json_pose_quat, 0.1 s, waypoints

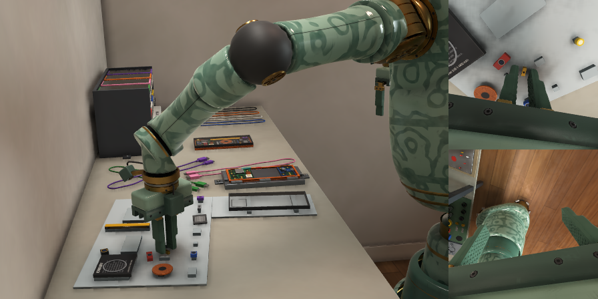R 379 -254 890, -1 0 -100, 0 -100 0, 110. L 311 595 784, 0 0 -100, 6 -100 0, 16. Base. Camera -504 1121 1285, 73 -61 -31, -65 -76 -3
{"right": {"position": [0.379, -0.254, 0.890], "rotation": [0.001, 1.000, 0.000, -0.006], "gripper": 0.110}, "left": {"position": [0.311, 0.595, 0.784], "rotation": [0.001, -1.000, -0.029, 0.000], "gripper": 0.016}, "base": [0.000, 0.000, 0.000]}

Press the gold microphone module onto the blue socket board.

{"right": {"position": [0.380, -0.254, 0.891], "rotation": [0.000, 1.000, 0.000, 0.000]}, "left": {"position": [0.311, 0.596, 0.780], "rotation": [0.001, -1.000, -0.025, -0.001]}, "base": [0.000, 0.000, -0.001]}
